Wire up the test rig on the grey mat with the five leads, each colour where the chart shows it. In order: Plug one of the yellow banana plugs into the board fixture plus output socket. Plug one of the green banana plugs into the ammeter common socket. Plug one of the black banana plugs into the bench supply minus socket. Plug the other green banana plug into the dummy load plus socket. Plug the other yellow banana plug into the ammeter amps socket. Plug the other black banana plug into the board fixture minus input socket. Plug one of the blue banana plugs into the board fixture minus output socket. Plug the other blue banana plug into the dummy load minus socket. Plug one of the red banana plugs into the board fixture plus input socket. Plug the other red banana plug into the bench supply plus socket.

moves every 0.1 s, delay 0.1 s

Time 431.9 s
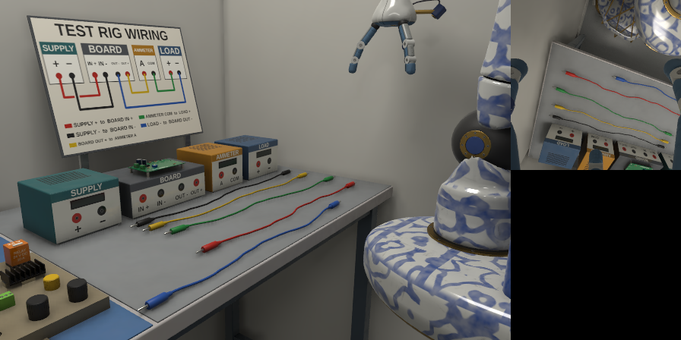C514 R572500494500600500425500434142t500418647i571541647m429541647e599445419

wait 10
B499502500
B496509500
B492517500
B487526500
B484531500
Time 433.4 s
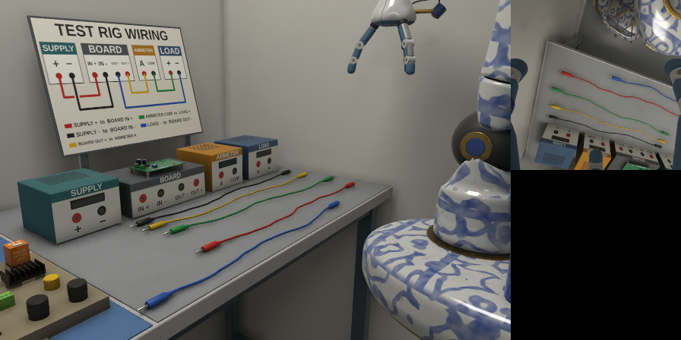C514 R570500490500600500425500434142t500418647i571541647m429541647e597445415

B483535499
B483537499
B483536500
B484532500
B487526500
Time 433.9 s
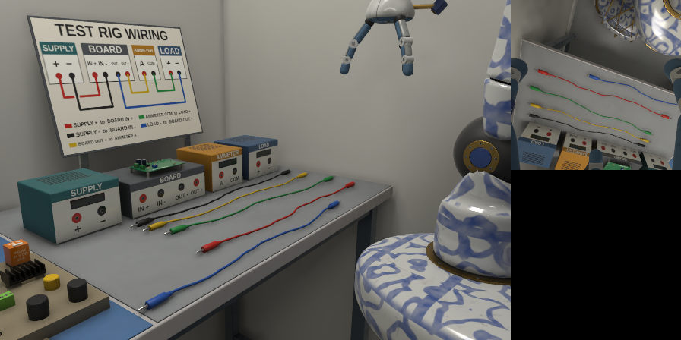C514 R562500471500600500425500434142t500418647i571541647m429541647e590445397

B491519500
B495511500
hold
hold
hold
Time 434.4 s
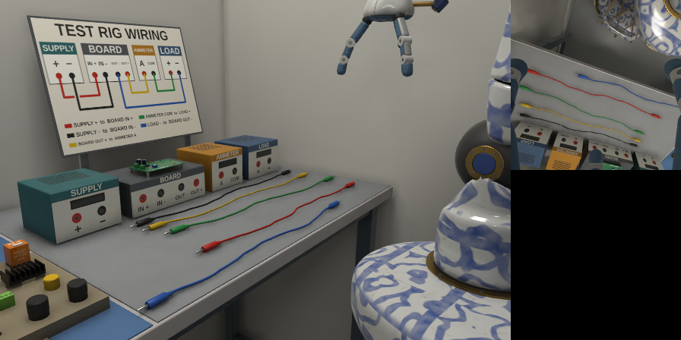C514 R559500464500600500425500434142t500418647i571541647m429541647e586445388

hold
hold
R500502500
R500507500e500507500
R500515500e500516500
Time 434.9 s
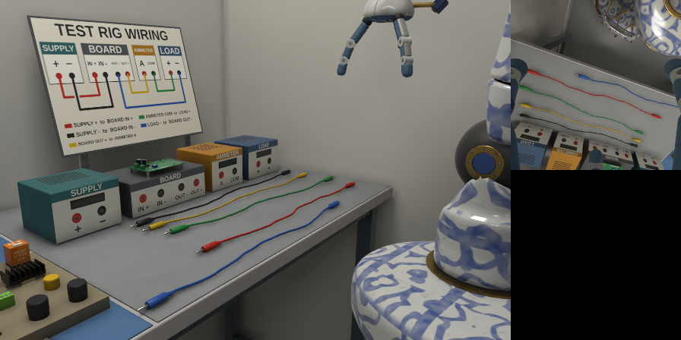C514 R559501464500600500425500434142t500418647i571541647m429541647e586445388

R500522500e500522500
R500526500e500522500
R500526500e500522500
R500523500e500522500
R500521500e500522500
